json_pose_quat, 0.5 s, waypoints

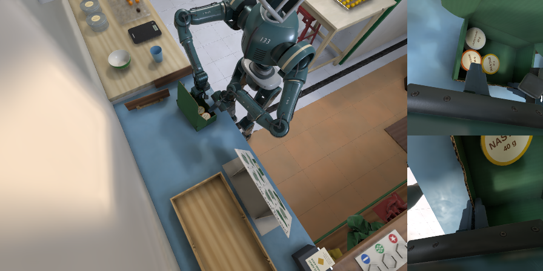R 399 -81 55, -1 -10 -100, 100 2 -1, 3. L 423 73 121, 53 -19 -82, 0 -97 23, 0. Base. Camera 770 525 1129, -20 -31 -93, -83 55 0
{"right": {"position": [0.399, -0.081, 0.055], "rotation": [0.031, 0.700, 0.713, -0.038], "gripper": 0.003}, "left": {"position": [0.423, 0.073, 0.121], "rotation": [0.110, 0.954, 0.031, 0.276], "gripper": 0.000}, "base": [0.000, 0.000, 0.000]}

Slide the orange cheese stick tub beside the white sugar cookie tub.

{"right": {"position": [0.394, -0.080, 0.055], "rotation": [0.031, 0.703, 0.709, -0.043], "gripper": 0.000}, "left": {"position": [0.427, 0.069, 0.116], "rotation": [0.119, 0.956, 0.032, 0.265]}}
